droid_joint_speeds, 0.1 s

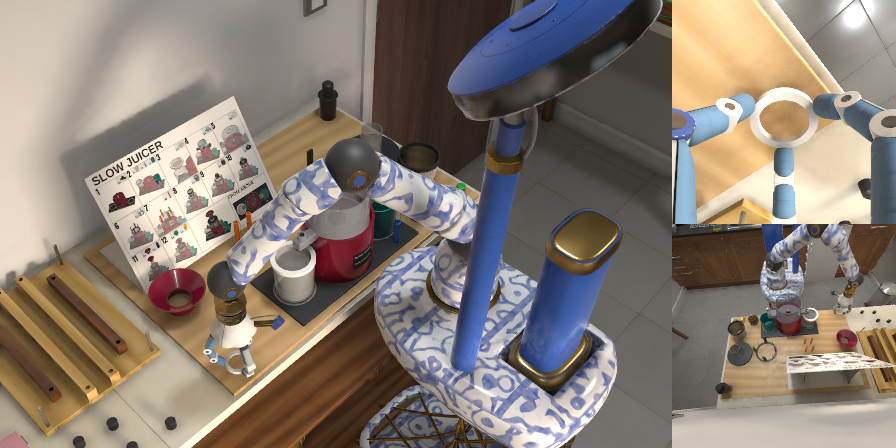R joints -56 42 6 95 -6 42 -44, 301 439 48, 0 1 -100, -33 94 1, 51, tips 0 -34 147, 29 17 146, -29 17 146. Torso joints 589. Base. Camera -516 971 1433, 49 -50 -72, -71 -71 0

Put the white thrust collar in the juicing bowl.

[0.16, -0.33, 0.03, 0.30, 0.01, 0.02, -0.12, 0.74, 0.000, 0.000, 0.000, 0.000, 0.000, 0.000, 0.000, 0.000, 0.000, 0.000, 0.000, 0.000, 0.00]
